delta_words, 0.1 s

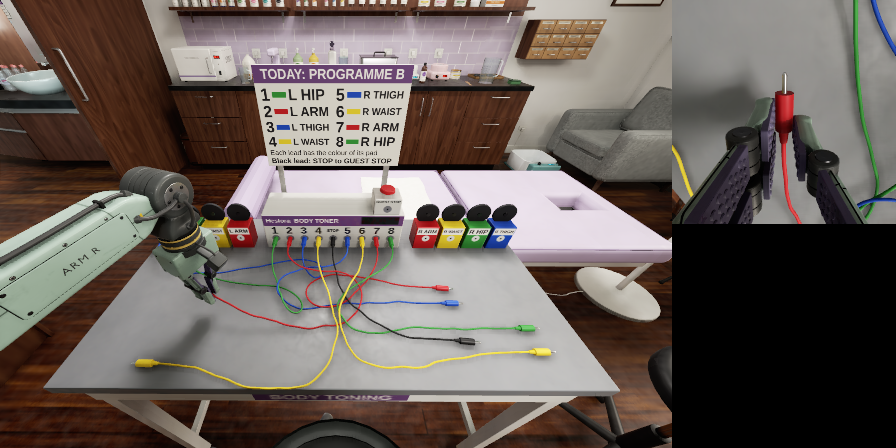R -272 443 324, -2 100 1, 41 0 91, 12. Base. Head 0 39. Camera 512, 0 63 78, 100 0 0

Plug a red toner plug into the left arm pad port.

R right 1 up 16 away 32 cw 18 close 12 B500500500
